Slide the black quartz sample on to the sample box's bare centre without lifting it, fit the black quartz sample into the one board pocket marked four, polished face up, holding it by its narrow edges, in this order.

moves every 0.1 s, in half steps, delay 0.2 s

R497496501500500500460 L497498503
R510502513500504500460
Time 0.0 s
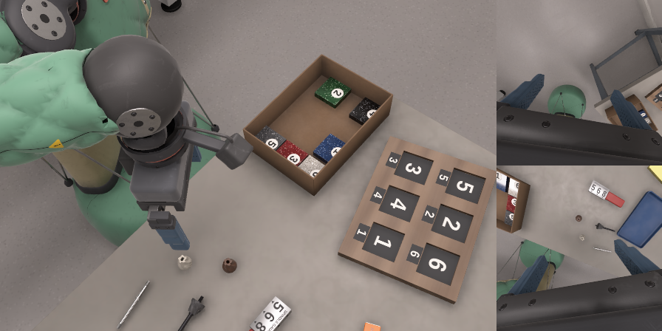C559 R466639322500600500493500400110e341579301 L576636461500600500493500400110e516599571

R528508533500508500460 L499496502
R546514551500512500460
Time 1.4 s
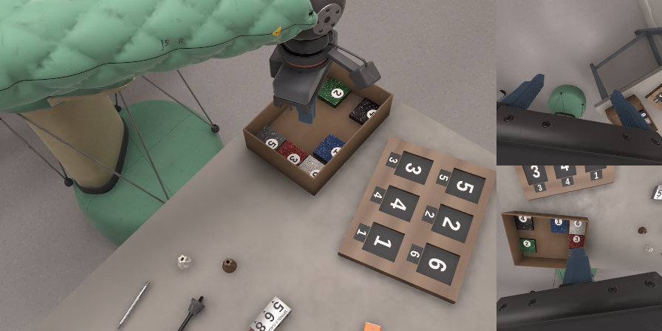C559 R509655364499600499455499411000e403557309 L576636461500600500493500400110e516599571

R571530575501520498500e628524516
R569534574501518498500e625544506
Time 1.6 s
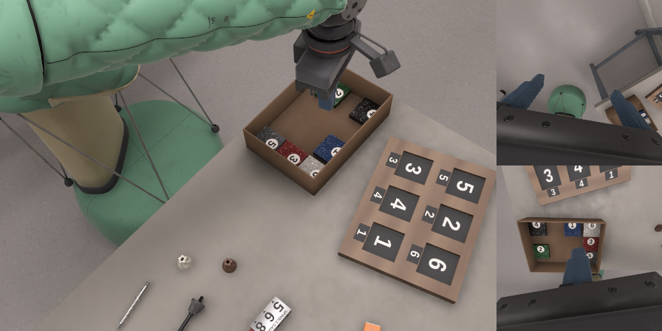C559 R517658372499600499448499414000e415557312 L576636461500600500493500400110e516598571

R566546570501520498500e623548511
R560556564501520498500e617560509
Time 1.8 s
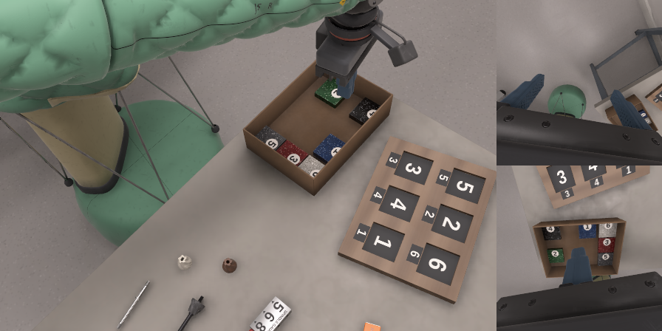C559 R525662380499600499443499418000e427561313 L576636461500600500493500400110e516598571

R543558548502516496500e596566498
R524556527502512496500e567548499
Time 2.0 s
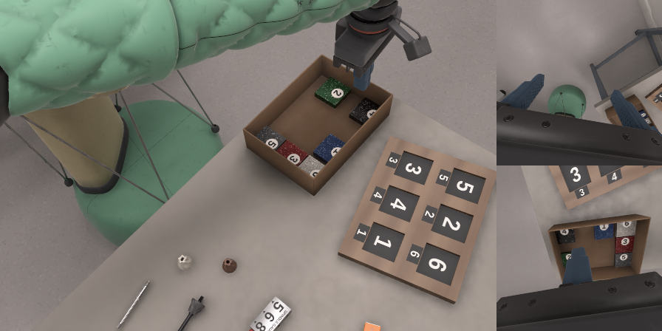C559 R532668386499600499436499423000e439566314 L576636461500600500493500400110e516598571

R508536512501508498500
hold
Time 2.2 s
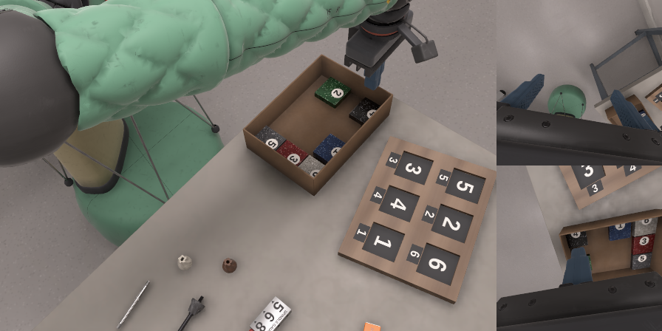C559 R535675389500600500433500426000e445571313 L576636461500600500493500400110e516598571

hold
R499496502
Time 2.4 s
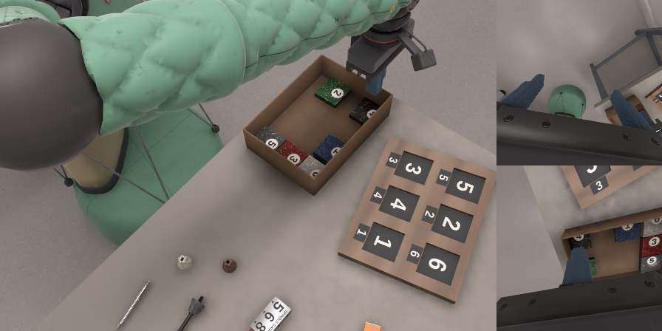C559 R535677390500600500432500427000e446571314 L576636461500600500493500400110e516598571

hold
hold
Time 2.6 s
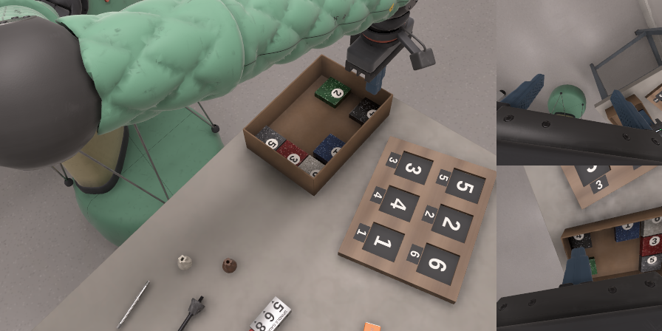C559 R535676390500600500432500427000e446571314 L576636461500600500493500400110e516598571

hold
R497494501
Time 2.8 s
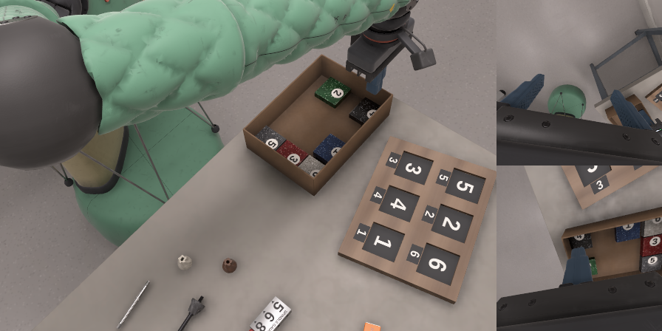C559 R535677390500600500432500427000e446571314 L576636461500600500493500400110e516598571

hold
hold
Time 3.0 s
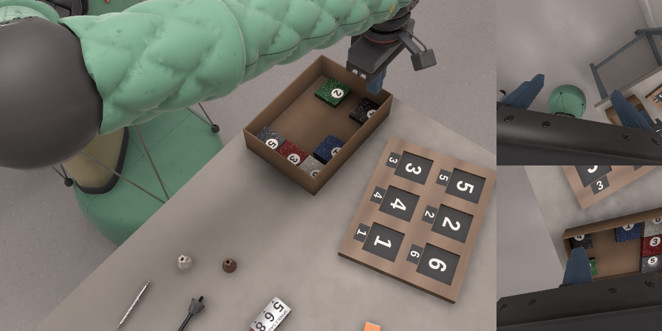C559 R535677390500600500432500427000e446571314 L576636461500600500493500400110e516598571

hold
R494516504
R491536505
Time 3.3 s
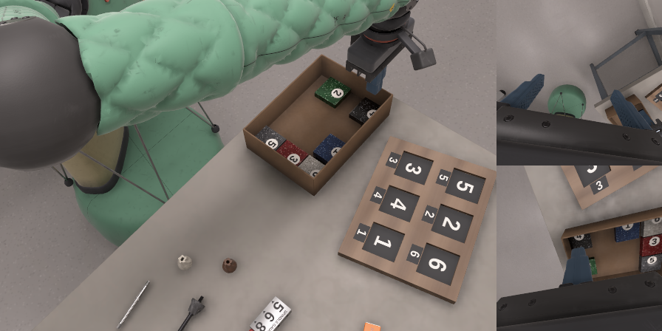C559 R535676390500600500432500427000e446571314 L576636461500600500493500400110e516598571

R494556504
R497564503
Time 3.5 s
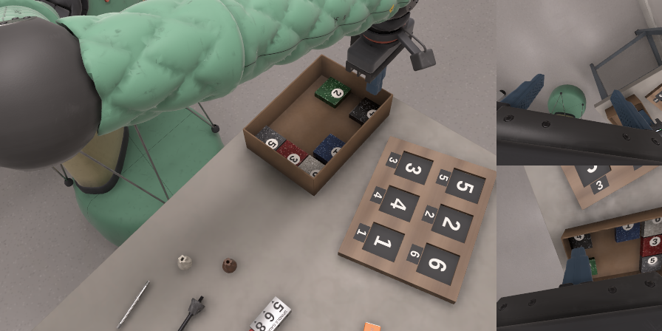C559 R534679390500600500432500427000e448572314 L576636461500600500493500400110e516598571

R497550503
R497530503
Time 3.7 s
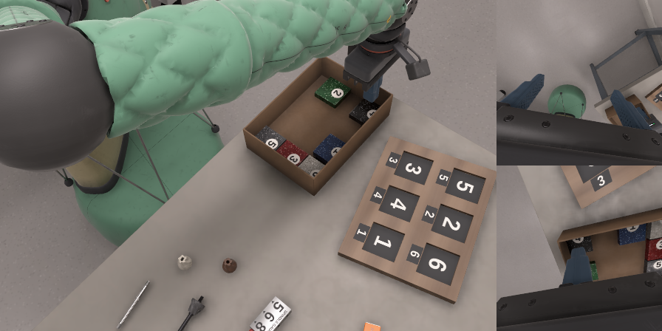C559 R534686390500600500432500427000e451574314 L576636461500600500493500400110e516598571

R499514502
R497506501
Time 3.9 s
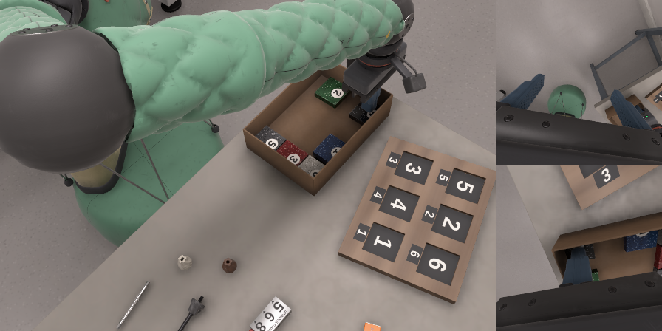C559 R534691390500600500432500427000e452575315 L576636461500600500493500400110e516598571

R490500498
R479500493
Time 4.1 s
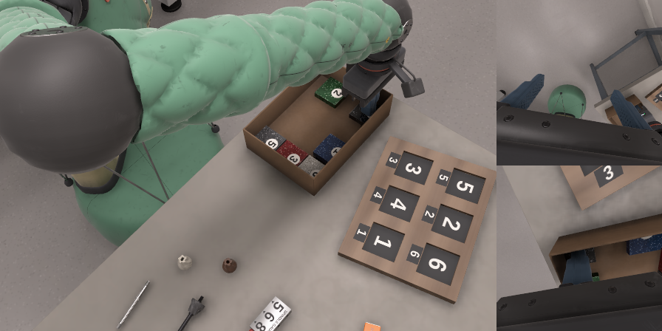C559 R534693390500600500432500427000e453575315 L576636461500600500493500400110e516598571

R468500489
R459500485e483516478
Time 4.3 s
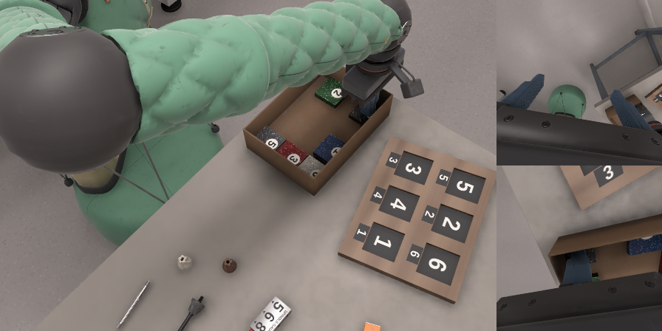C559 R533693390500600500432500427000e451576314 L576636461500600500493500400110e516598571

R455500484
R455500484
